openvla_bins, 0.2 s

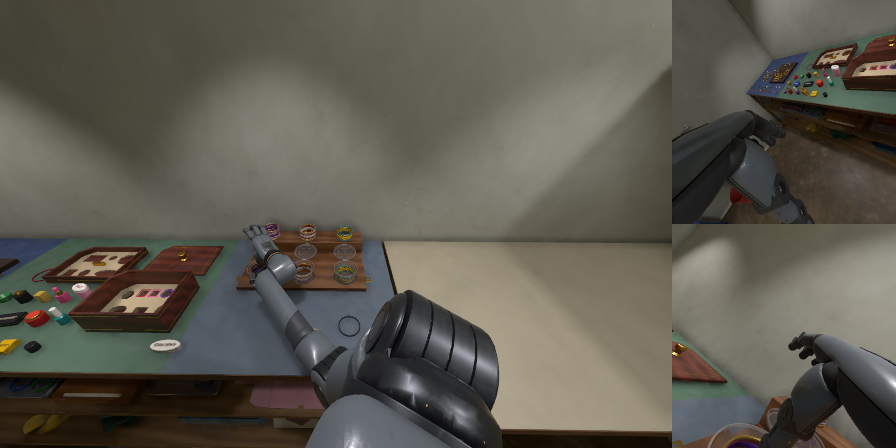R -311 96 853, -53 25 81, -32 -94 8, 96, tips 17 -32 110, 31 125 111, 6 126 112, -20 125 109. L -558 263 73, 0 84 55, 87 27 -42, 96, tips 17 13 122, 29 -106 123, 6 -107 125, -18 -107 121. Base. Head -60 33. Camera 643, 0 -84 -55

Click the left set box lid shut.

127 129 128 128 128 128 255 128 128 128 128 128 128 128 128 128 128 128 128 128 128 128 128 128 128 255 128 128 128 128 128 128 128 128 128 128 128 128 128 128 128 128 128
